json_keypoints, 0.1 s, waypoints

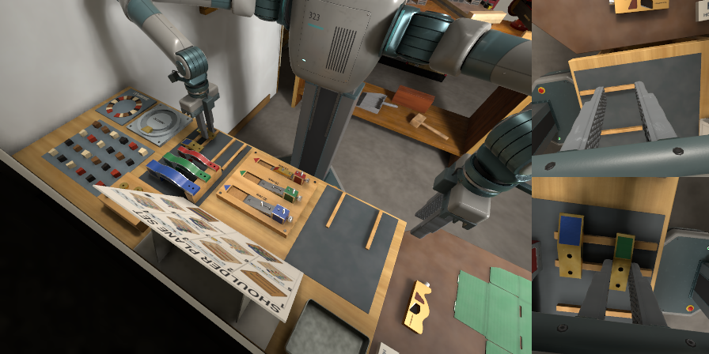R 421 -281 32, 0 1 -100, -100 4 0, 23. L 492 406 170, 0 0 -100, 100 -2 0, 40. Base. Camera 870 211 649, -51 -28 -81, -51 86 3
{"right": {"points": [420.6, -281.6, 152.4, 441.9, -281.6, 32.4, 399.1, -279.7, 32.4]}, "left": {"points": [492.1, 406.5, 289.5, 521.9, 405.7, 169.5, 462.1, 406.7, 169.5]}, "base": [0.0, 0.0, 0.000]}

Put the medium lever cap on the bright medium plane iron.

{"right": {"points": [437.7, -218.6, 172.4, 447.4, -217.9, 52.3, 427.5, -216.9, 52.4]}, "left": {"points": [492.5, 407.4, 288.8, 522.0, 406.5, 168.7, 462.2, 407.5, 168.9]}, "base": [0.5, -0.2, -0.001]}
